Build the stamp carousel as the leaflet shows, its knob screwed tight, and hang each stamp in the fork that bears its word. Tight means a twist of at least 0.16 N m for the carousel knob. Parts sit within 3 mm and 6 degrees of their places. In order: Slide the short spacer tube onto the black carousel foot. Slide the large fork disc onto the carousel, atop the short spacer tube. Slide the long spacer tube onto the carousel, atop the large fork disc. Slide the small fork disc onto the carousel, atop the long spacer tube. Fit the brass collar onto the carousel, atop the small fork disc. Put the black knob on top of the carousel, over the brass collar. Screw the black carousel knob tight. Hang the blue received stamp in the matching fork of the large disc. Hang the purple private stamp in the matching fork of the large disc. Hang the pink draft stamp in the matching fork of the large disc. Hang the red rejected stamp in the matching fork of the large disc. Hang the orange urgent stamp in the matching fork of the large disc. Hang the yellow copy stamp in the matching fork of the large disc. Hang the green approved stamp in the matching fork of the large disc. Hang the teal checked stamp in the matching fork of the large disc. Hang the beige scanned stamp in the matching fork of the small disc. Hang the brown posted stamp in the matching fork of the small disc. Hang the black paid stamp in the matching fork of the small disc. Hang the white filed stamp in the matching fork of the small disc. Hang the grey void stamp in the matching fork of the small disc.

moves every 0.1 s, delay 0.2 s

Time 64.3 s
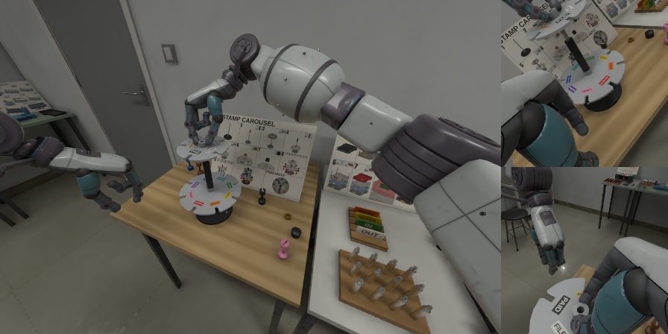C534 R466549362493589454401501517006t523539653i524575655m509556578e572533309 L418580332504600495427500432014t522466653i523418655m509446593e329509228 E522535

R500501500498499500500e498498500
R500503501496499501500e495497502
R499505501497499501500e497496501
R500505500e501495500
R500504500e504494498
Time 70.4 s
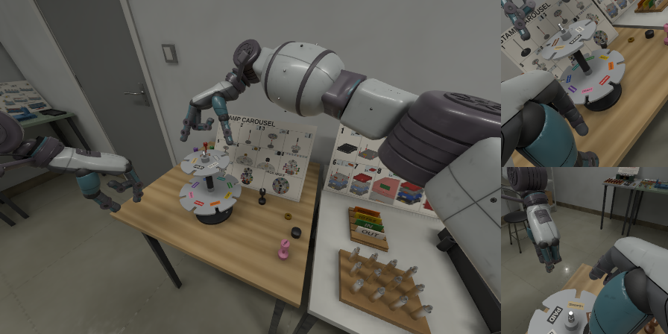C534 R469550367493587452401501516084t521487652i521629653m509554593e571524309 L418579332504600495427500432014t522466653i523418655m509446593e329508228 E522535

R540515511503507499500t500510500i500490500e533507490
R539519509503507499500t500510500i500490500e534510489
R538519507504506499500t500510500i500491500e533508488
R537523504504506498500t500509499i500490499e534509485
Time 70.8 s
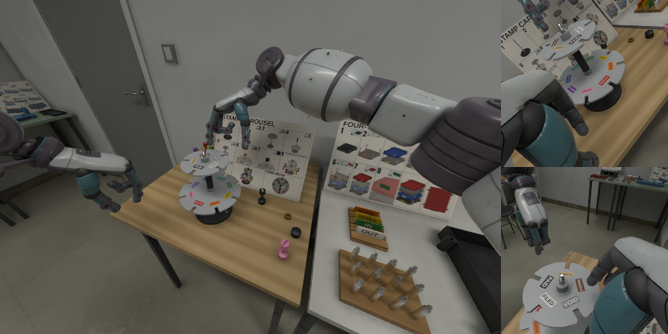C534 R484556372489589456403501526063t522501654i522615655m509554593e583526305 L418579332504600495427500432014t522466653i523418655m509446593e329509228 E522535

R537523501503506498500t500509495i500490493e533507485
R536524498503505498500t501510488i501490487e533508483
R535526496503505498500t502510484i503491484e533509482
R535524494503505498500t502507487i503492488e533508480
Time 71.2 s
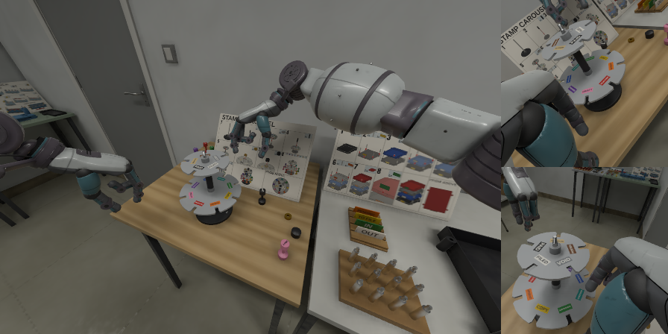C534 R501566374488592462406502534043t522514651i522600650m509554593e598529300 L418580332504600495427500432014t522466653i523418655m509446593e329508228 E522535

R535526491503505498500t501506491i501496494e532509480
R534525489503505497500t500507496i500496498e532508477
R533526487503504497500t500504498i500496500e530508477
R531526486503504497500e529507476
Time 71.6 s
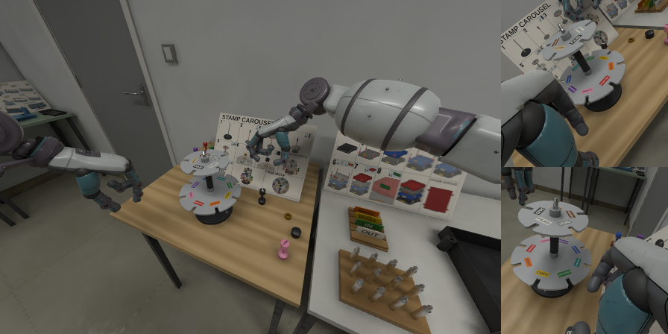C534 R516577371488594467409503542027t524525634i525591635m509554593e612533291 L418579332504600495427500432014t522466653i523418655m509446593e329509228 E522535

R529528485503504497500i500498500e528508475
R527530484503504497500t500499500e525508477
R524532484503504497500t500502499i500497499m500500499e522508478
R521534485502504496500t500502500i500500499
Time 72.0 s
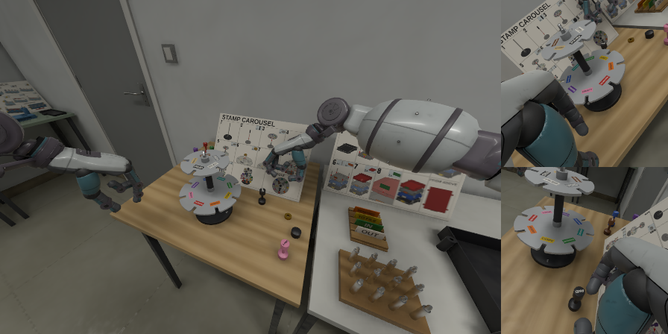C534 R529590365490596473412505548023t524528633i525587636m509554593e625536281 L418580332504600495427500432014t522466653i523418655m509446593e329509228 E522535

R515531487502504496500i500501500
R510529489502503497500
R506522492501502498500m500500501
R503515495501501498500e504500495
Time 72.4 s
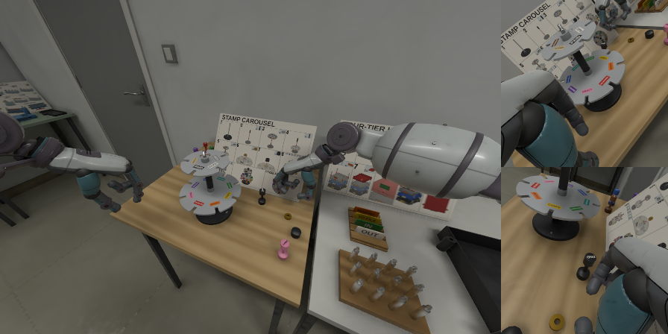C534 R537604359494597477416507553021t524529633i525587635m509554592e633540272 L418580332504600495427500432014t522466653i523418655m509446593e329509228 E522535

R501507498
hold
hold
R498504498
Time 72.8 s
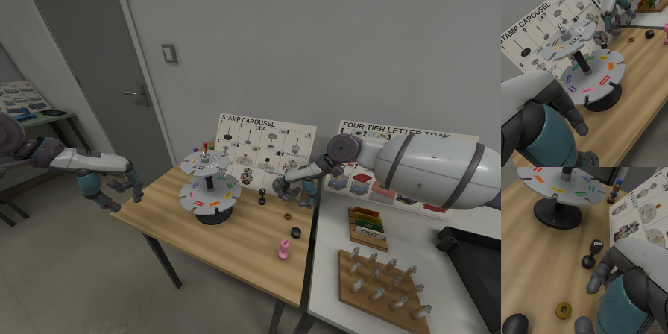C534 R539610357495597478416508554021t524530633i525587635m509554593e635542270 L418580332504600495427500432014t522466653i523418655m509446593e329509228 E522535

R496509495
R494514493
R494517493
R495518493
R496516494e500504500
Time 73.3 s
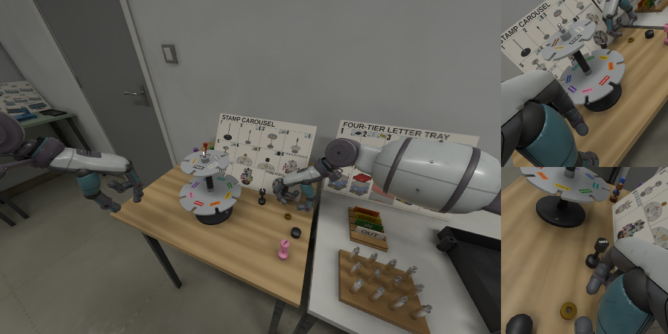C534 R537613355496597478416508554021t524530633i525587635m509554593e635544269 L418580332504600495427500432014t522466653i523418655m509446593e329509228 E522535

R498511496e500502500
R499506498
hold
R500501500
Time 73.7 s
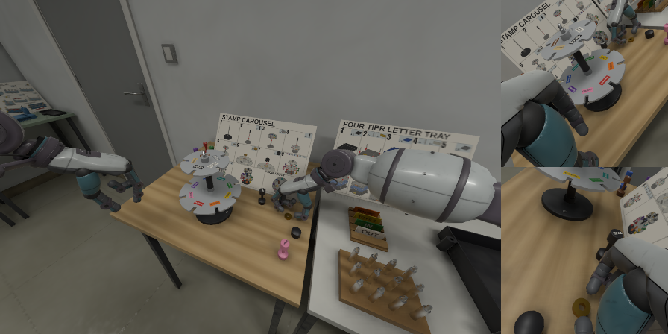C534 R536619352496597478416509554021t524530633i525587635m509554593e635546269 L418580332504600495427500432014t522466653i523418655m509446593e329509228 E522535

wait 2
R500501500
R500503500
R500505500
R500505500
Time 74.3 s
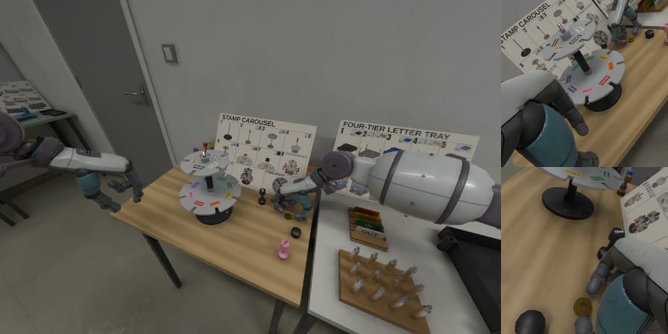C534 R536620352495597478416508554021t524530633i525587635m509554593e635546269 L418580332504600495427500432014t522466653i523418655m509446593e329509228 E522535

R500505500
R500500500
hold
hold
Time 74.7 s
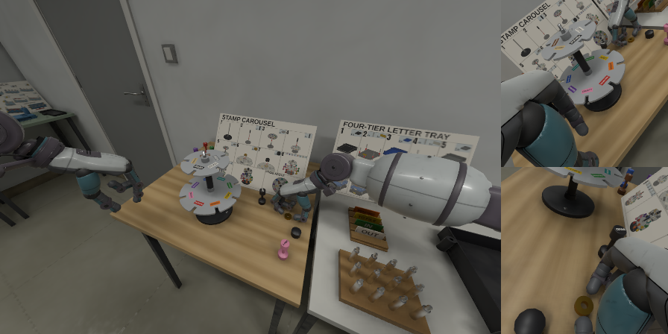C534 R535622353495597478416508554020t524530633i525586634m509554593e635548269 L418580332504600495427500432014t522466653i523418655m509446593e329509228 E522535

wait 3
Rt500502500i500498500
Rt500505500i500495500
hold
Ri501495500
